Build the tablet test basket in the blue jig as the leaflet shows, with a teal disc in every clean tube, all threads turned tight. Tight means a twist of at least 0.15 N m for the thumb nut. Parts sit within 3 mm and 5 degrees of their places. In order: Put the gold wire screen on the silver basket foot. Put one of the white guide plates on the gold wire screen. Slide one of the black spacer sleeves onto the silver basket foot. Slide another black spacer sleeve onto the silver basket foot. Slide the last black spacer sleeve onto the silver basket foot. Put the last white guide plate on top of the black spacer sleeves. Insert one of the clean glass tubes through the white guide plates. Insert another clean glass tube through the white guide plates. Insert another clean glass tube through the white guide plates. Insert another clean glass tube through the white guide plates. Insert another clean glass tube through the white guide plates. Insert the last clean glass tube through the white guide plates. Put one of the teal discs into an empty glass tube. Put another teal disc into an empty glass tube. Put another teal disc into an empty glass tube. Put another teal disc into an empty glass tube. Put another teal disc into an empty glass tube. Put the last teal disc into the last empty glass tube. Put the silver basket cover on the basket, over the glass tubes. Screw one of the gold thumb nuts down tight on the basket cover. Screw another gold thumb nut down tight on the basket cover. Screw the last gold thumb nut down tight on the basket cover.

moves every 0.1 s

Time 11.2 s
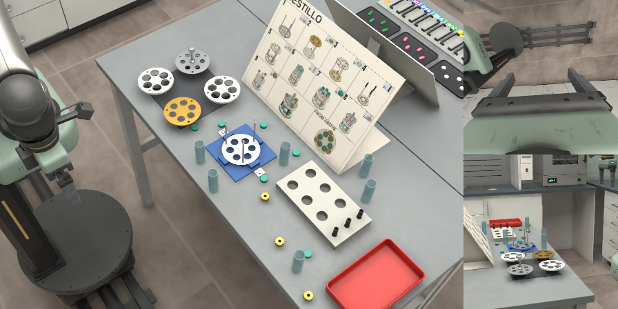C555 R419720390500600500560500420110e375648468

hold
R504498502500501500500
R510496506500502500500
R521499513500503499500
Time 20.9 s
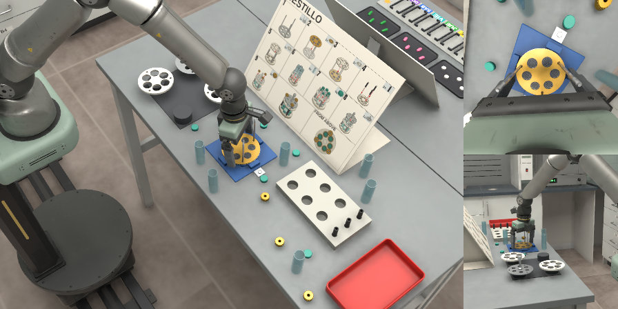C555 R506789461512599495462500408110e430674480

R500490500
R500479500
R500464500
R500453500
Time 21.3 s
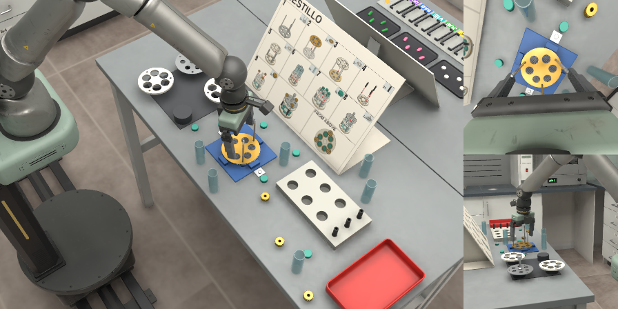C555 R506777461512599495462500408110e426670481

R499448501
R496450503500501501500
R483467516500504501500
R469487530500507500500
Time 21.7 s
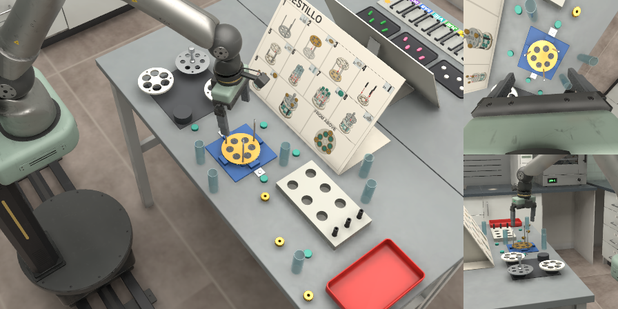C555 R501759466511599494458500409110e416662483

R461501536500508500500
R460508537500508500500
R461511537500508500500
R461512537500508501500
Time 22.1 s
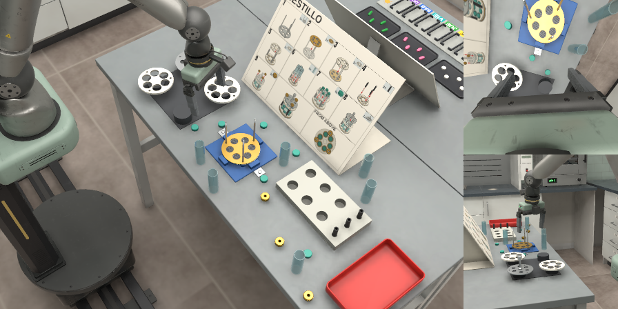C555 R483763483511599493447500415110e402655489

R461512536500508501500
R461512536500508500500
R461512537501508500500
R461512537501508501500
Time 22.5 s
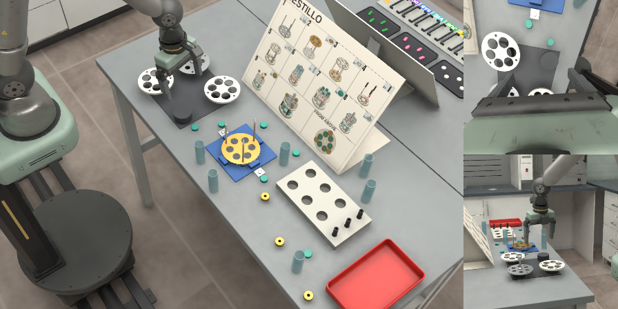C555 R466768499510599492436500423110e392652493

R461512536500508501500
R461513536500508500500
R463514535501508500500
R467515531501507501500
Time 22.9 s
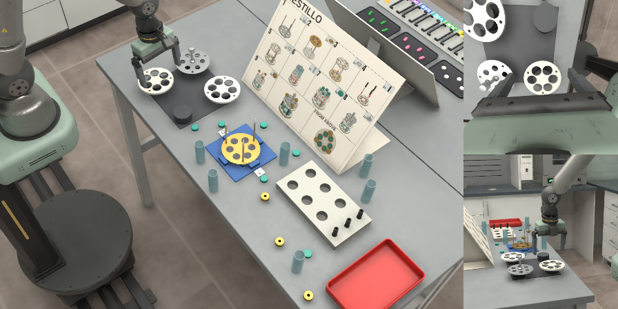C555 R449774515509599491427500431110e386651496

R479516520500505501500
R491517508500502500500
R498511502
hold
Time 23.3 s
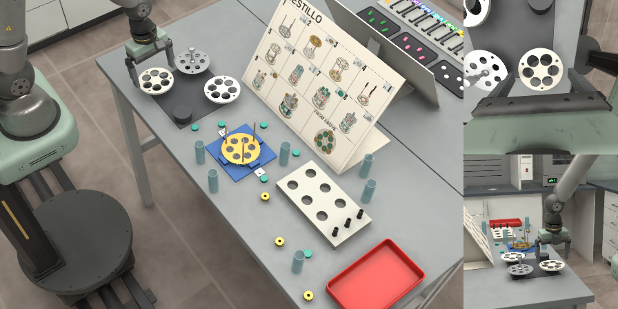C555 R445780518508599491425500433110e387652500

hold
hold
hold
R500506500
R501512500
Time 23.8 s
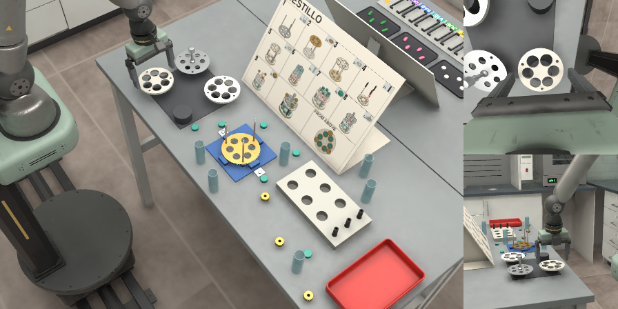C555 R445782518508599491425500433110e388652500

R501513500
R500510500
R500506500
R500502500
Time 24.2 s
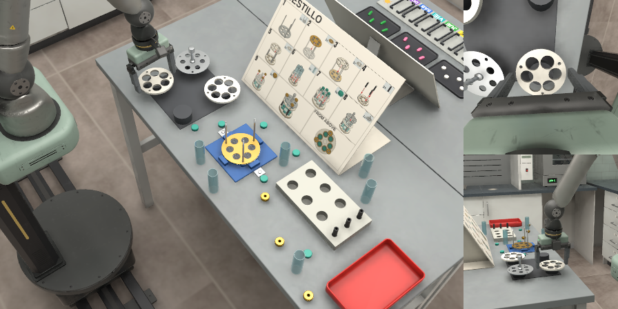C555 R445785518508599491425500433110e391654503

hold
R500500500500500500486
hold
hold
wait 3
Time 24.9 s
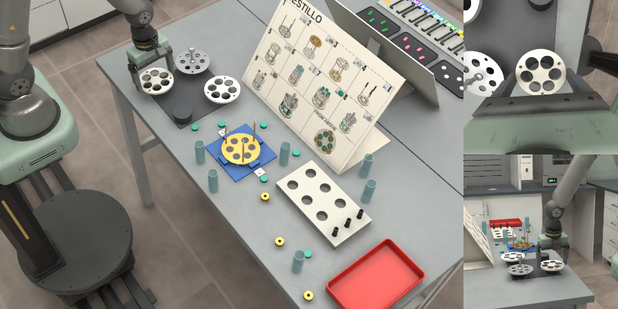C555 R445785518508599491425500433101e391654503

R501492500
R503483498500499500500
R511475489500497500500
R521472480500496500500
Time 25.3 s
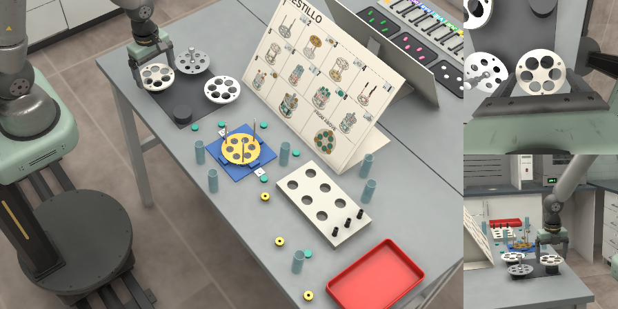C555 R447779516509599491427500432101e388652499

R528475473500495500500
R532479469500493500500
R534483468500493500500
R535485467499493500500
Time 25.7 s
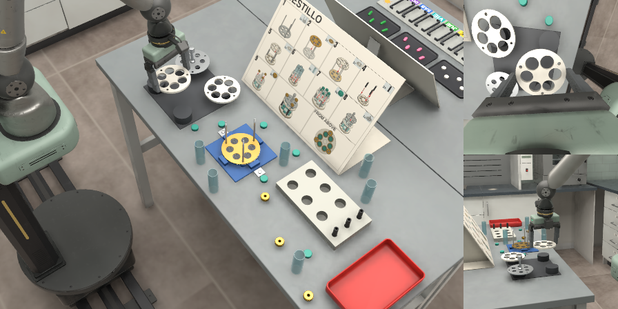C555 R461769503509599493434500425101e389651493

R535486467499493500500
R536487467500493500500
R536488466500493500500
R536489466500492499500
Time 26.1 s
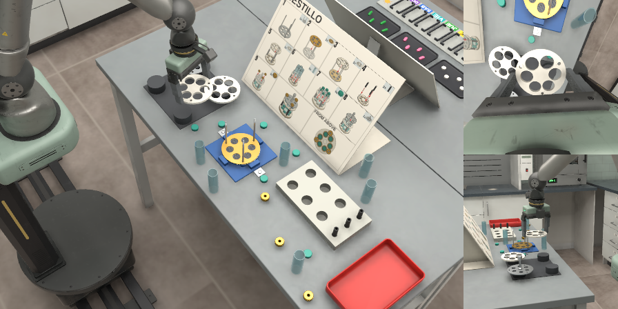C555 R477763489509599493443500418101e397653491

R536490467500492499500
R536491466500493500500
R536493466499493500500
R536496466500493499500e527513485
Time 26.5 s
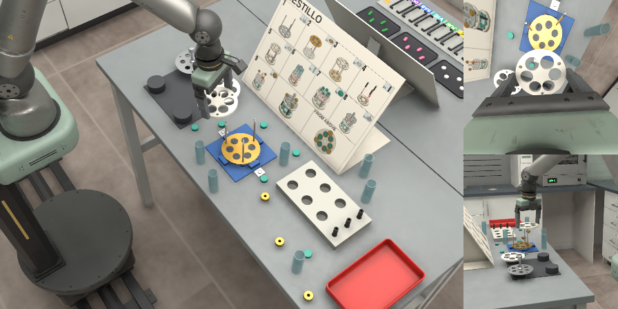C555 R493759474510599494453500412101e408658487

R534502469500493499500
R530507472500494500500
R519512483500496500500
R508513491
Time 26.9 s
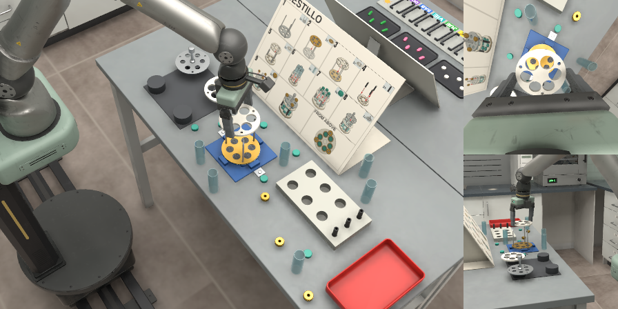C555 R506762462510599496461500408101e419665481

R502508497
hold
hold
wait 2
R500501500
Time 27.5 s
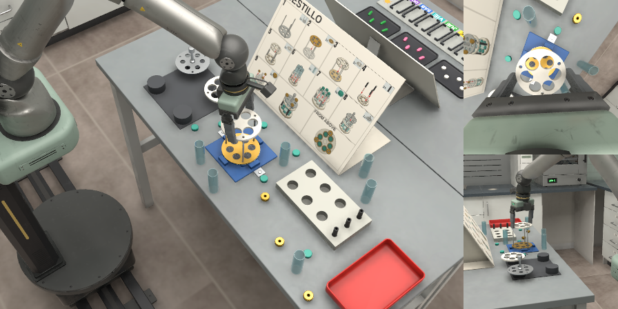C555 R506764461511599496461500408101e420665481

R500503500500499500500
R500504500
R500505500
R500505500
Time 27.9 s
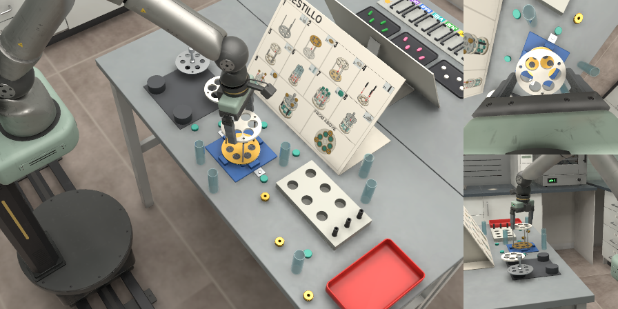C555 R506765461511599496462500408101e421666481

R500504500
R500503500
hold
hold
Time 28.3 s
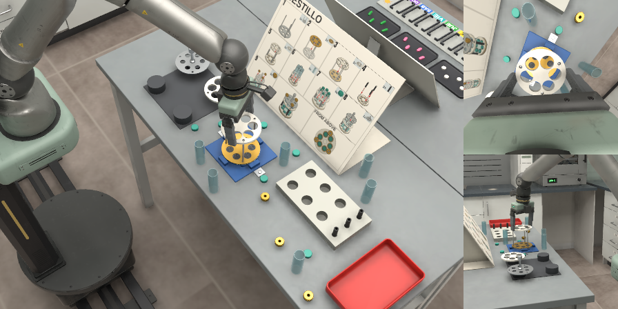C555 R506767461511599496462500408101e422666481

hold
R500509500
R500519500
R500527500
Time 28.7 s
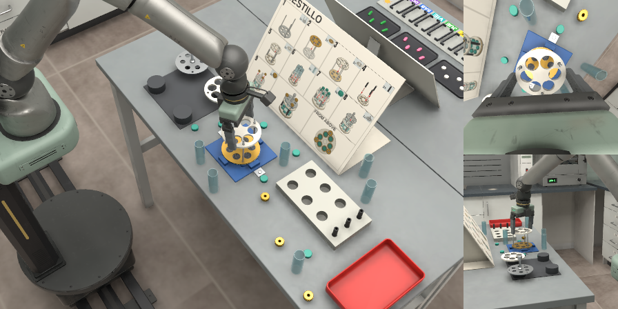C555 R506773461511599496462500408101e423668481

R500531500
R500531501
R500528501
R500520500
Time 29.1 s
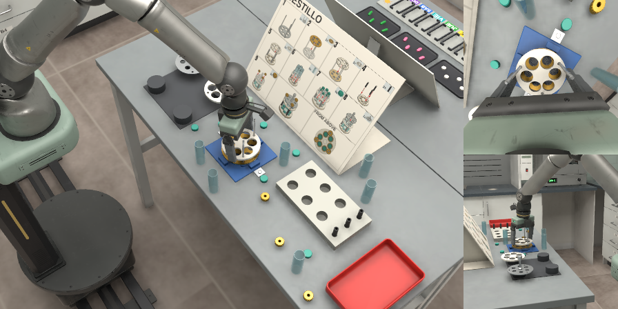C555 R506786461511599496461500408101e429673480

R500512499
R499505500
hold
R500500500
hold
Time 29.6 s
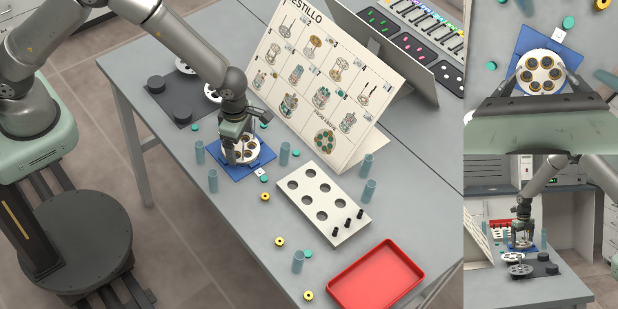C555 R506788461511599496462500408101e430674480

R500500500500500500510
hold
hold
hold
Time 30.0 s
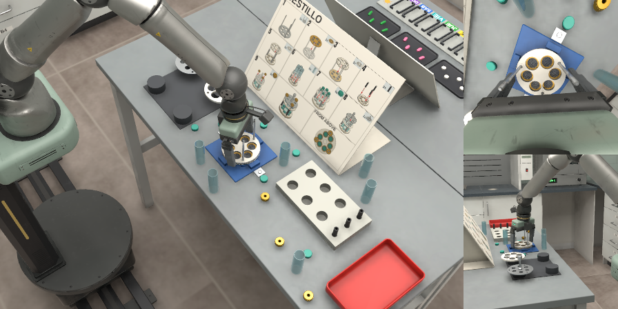C555 R506788461511599496462500408110e430674480

R500493500
R500483500
R500471500
R500462500
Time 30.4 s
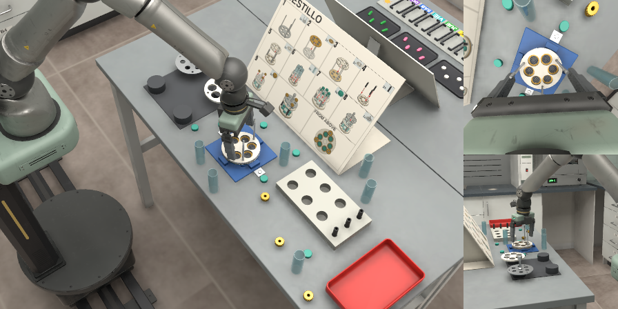C555 R506778461511599496462500408110e427671481

R500459500
R500460500
R500470500500500500500
R501481500
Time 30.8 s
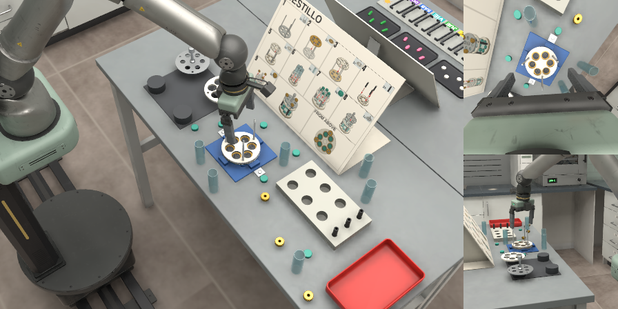C555 R506763461511599496462500408110e420665481

R500492500
hold
hold
hold
B500497500
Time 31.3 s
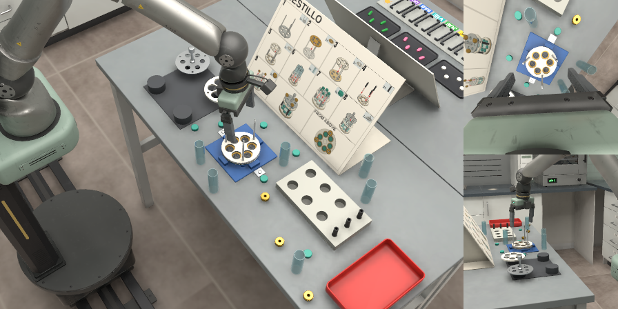C555 R506762461511599495462500408110e419665481

B500489500
B500478500
B500467500
R501500499 B500456500
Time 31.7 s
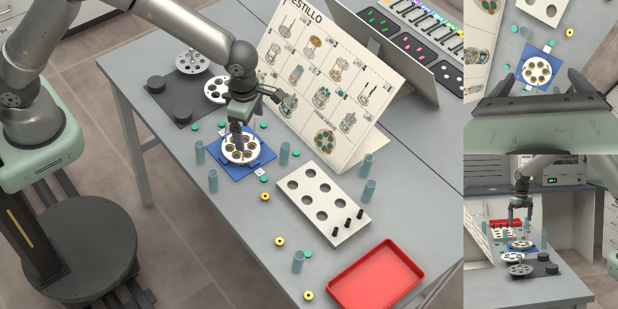C555 R513762453511599495462500408110e425665474

B500448500
B500442500
B499439500
B499437500
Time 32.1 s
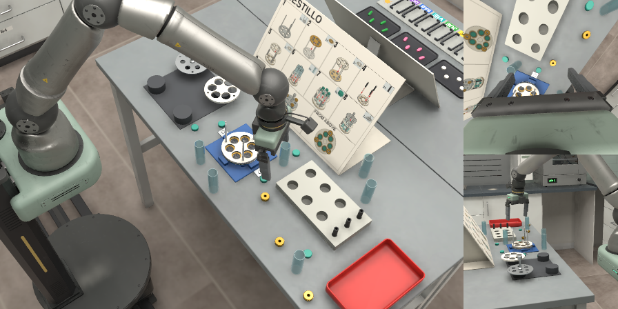C555 R529762431511599496462500408110e440665454

B500436500
B500439500
B500444500
B500450500
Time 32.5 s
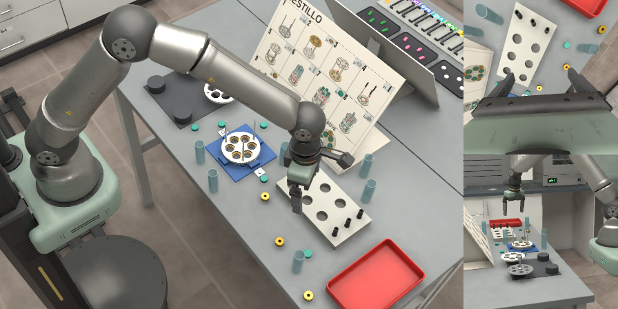C555 R545762410511599496462500408110e456665432

B500459500
B500469500
B500480500
B500491500
